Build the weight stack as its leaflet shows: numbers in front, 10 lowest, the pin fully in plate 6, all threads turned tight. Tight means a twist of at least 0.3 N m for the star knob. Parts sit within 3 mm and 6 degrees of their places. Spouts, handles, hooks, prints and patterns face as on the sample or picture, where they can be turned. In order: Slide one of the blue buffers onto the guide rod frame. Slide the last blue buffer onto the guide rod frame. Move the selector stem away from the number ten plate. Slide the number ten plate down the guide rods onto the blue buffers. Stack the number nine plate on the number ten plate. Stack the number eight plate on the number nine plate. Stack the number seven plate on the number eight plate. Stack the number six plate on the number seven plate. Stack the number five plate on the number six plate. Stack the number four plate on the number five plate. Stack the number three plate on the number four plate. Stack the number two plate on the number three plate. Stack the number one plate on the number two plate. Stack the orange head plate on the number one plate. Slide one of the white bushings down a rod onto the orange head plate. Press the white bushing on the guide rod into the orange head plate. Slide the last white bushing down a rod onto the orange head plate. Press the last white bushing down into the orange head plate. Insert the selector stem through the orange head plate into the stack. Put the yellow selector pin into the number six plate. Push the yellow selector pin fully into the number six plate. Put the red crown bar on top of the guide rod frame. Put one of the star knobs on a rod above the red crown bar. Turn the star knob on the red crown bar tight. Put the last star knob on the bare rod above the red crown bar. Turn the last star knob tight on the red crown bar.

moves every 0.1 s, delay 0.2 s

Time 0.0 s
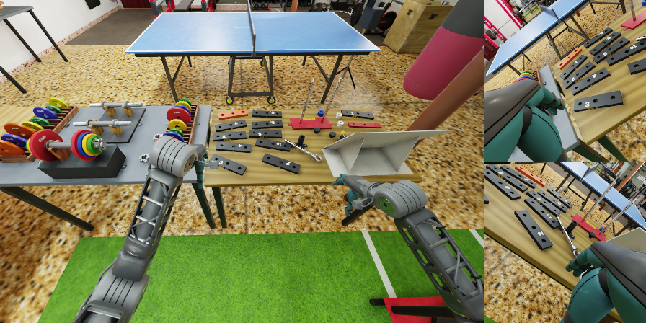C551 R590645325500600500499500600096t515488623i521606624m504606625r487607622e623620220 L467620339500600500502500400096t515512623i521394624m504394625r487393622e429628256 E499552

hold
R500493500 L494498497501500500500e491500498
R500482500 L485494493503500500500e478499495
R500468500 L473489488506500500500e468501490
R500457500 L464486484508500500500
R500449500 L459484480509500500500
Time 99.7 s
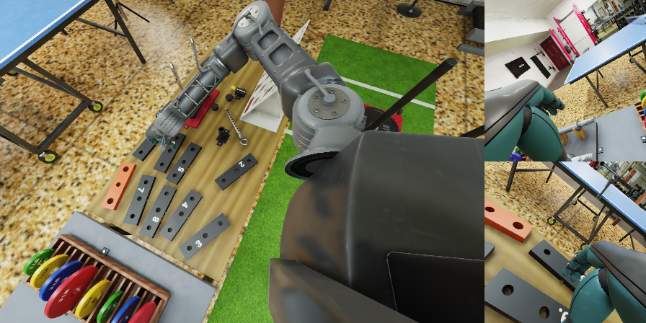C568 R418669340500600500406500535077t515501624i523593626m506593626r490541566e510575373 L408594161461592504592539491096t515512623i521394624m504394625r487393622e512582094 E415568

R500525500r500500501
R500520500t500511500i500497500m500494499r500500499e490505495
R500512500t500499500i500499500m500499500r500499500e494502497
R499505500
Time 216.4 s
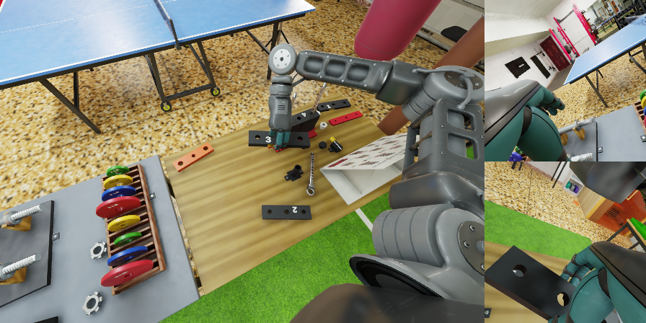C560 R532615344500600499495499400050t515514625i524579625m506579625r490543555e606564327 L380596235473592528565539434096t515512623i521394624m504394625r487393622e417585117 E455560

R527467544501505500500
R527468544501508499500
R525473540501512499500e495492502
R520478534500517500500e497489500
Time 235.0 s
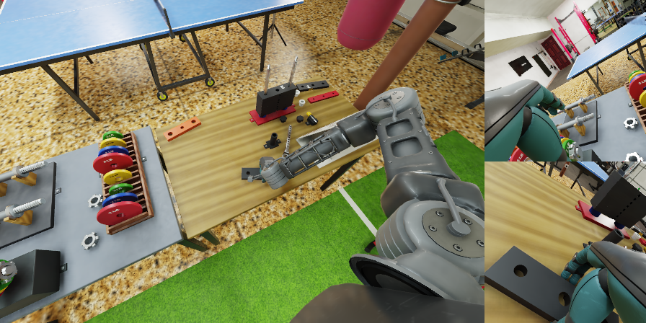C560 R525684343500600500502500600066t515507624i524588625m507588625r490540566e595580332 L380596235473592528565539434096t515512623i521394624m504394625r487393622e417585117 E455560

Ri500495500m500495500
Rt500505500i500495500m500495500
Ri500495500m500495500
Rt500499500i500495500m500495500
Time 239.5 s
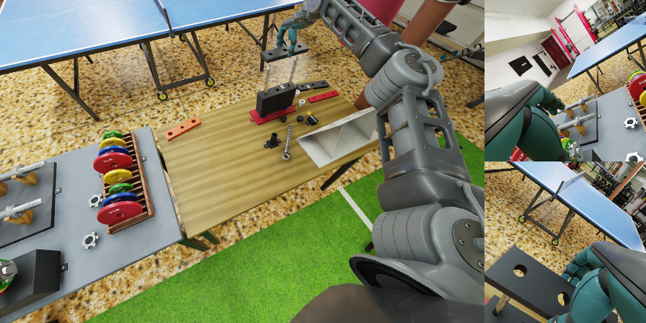C560 R545601442500600500458500591049t515515625i524579625m507579625r490543556e585561336 L380596235473592528565539434096t515512623i521394624m504394625r487393622e417585117 E455560

hold
hold
hold
R500495502
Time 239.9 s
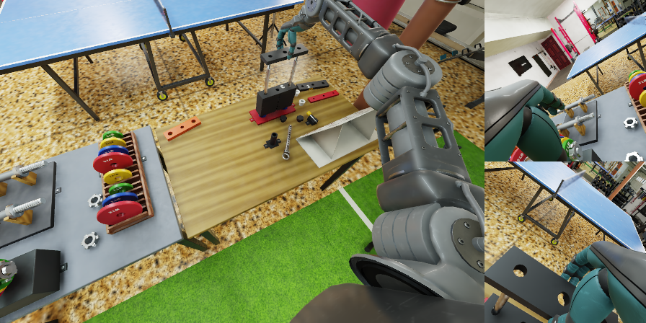C560 R545603442500600500458500591049t515515625i524579625m507579625r490543556e585561336 L380596235473592528565539434096t515512623i521394624m504394625r487393622e417585117 E455560

hold
hold
hold
hold
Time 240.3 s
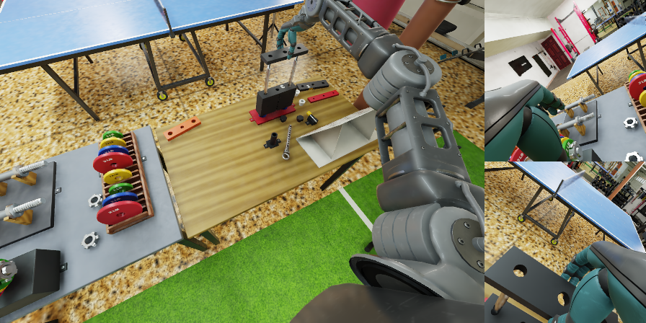C560 R545602442500600500458500591049t515515625i524579625m507579625r490543556e585561336 L380596235473592528565539434096t515512623i521394624m504394625r487393622e417585117 E455560

R500498502
R500500502499500500500
R500502501
R500502501
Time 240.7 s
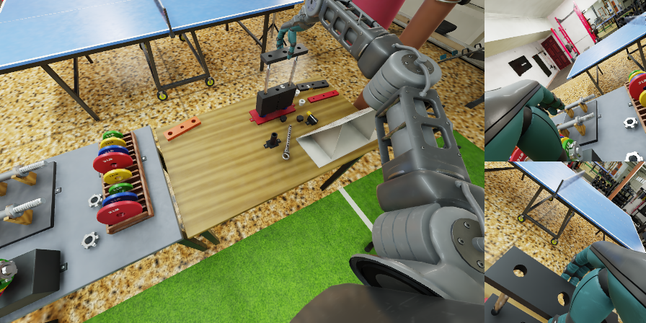C560 R545603442500600500458500591049t515515625i524579625m507579625r490543556e585561336 L380596235473592528565539434096t515512623i521394624m504394625r487393622e417585117 E455560

R501502501
R501501502
R500501502500500499500
R500501501499500499500
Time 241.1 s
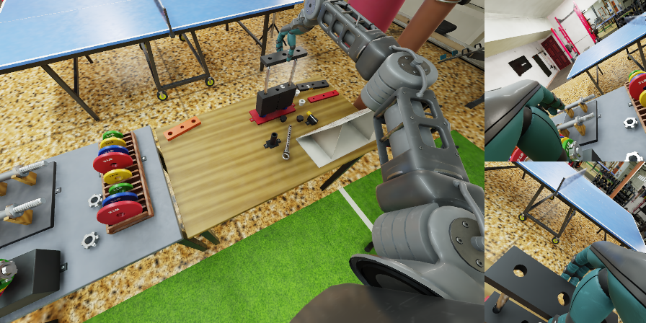C560 R545605442500600499458501591049t515515625i524579625m507579625r490543556e584562336 L380596235473592528565539434096t515512623i521394624m504394625r487393622e417585117 E455560

R500502501
R500502501
R500502502
R500501501
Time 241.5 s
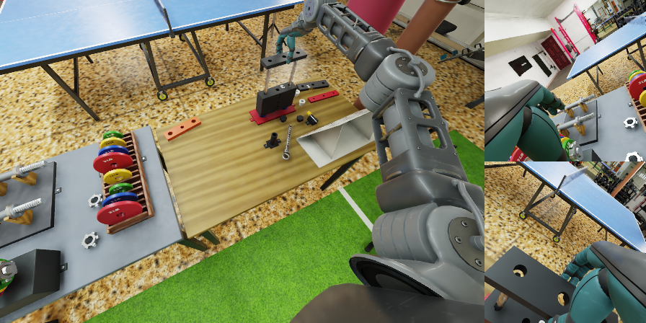C560 R546608442501600498458502591049t515515625i524579625m507579625r490543556e583563337 L380596235473592528565539434096t515512623i521394624m504394625r487393622e417585117 E455560

R500501501
R500501501
R500502502
R500502502
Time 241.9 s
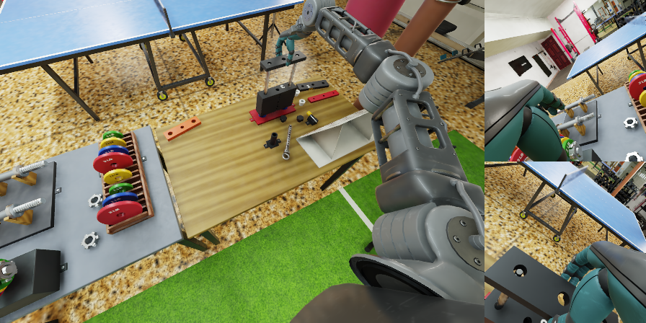C560 R545610442501600498458502591049t515515625i524579625m507579625r490543556e584564337 L380596235473592528565539434096t515512623i521394624m504394625r487393622e417585117 E455560

R500502502
R500500501
R500498501
hold
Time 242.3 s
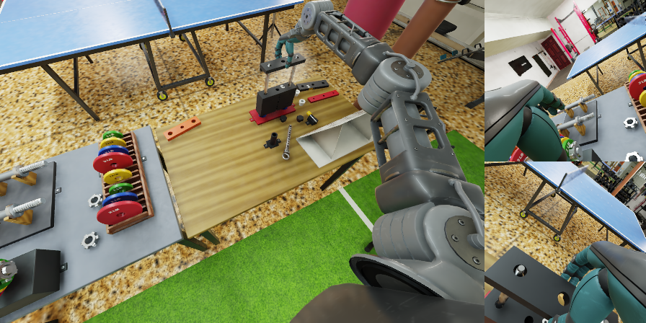C560 R545613442501600498458502591049t515515625i524579625m507579625r490543556e583565337 L380596235473592528565539434096t515512623i521394624m504394625r487393622e417585117 E455560

hold
hold
R500508501
R500522502
R500540501
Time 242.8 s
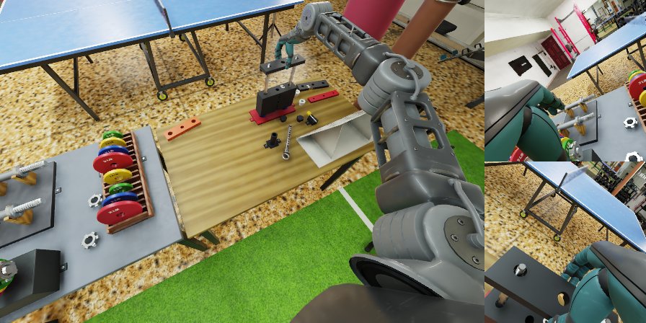C560 R545613442501600498458502591049t515515625i524579625m507579625r490543556e584565337 L380596235473592528565539434096t515512623i521394624m504394625r487393622e417585117 E455560

R500547501
R500548501
R500542502e488516502
R500529502e489512502
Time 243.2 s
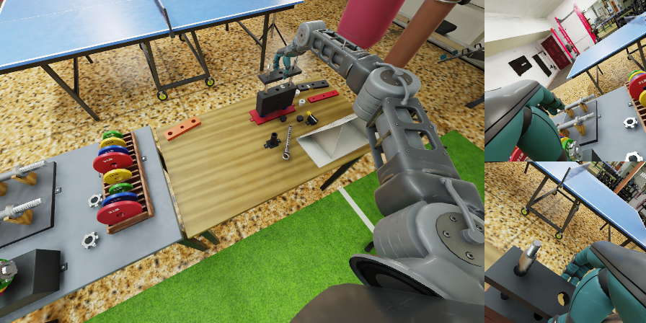C560 R545629442501600498458502591049t515515625i524579625m507579625r490543556e583571337 L380596235473592528565539434096t515512623i521394624m504394625r487393622e417585117 E455560

R500517502e492508501
R501509502e495506501
R500506502e496504502
R501501502e498502502
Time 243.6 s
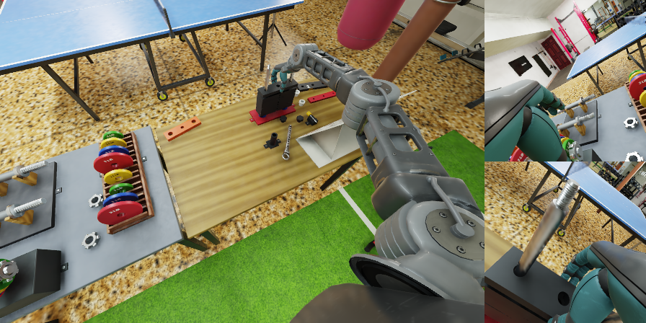C560 R545644442501600498458502591050t515515625i524579625m507579625r490543556e578577337 L380596235473592528565539434096t515512623i521394624m504394625r487393622e418585117 E455560

Re499501501
hold
hold
R500496501500500500500
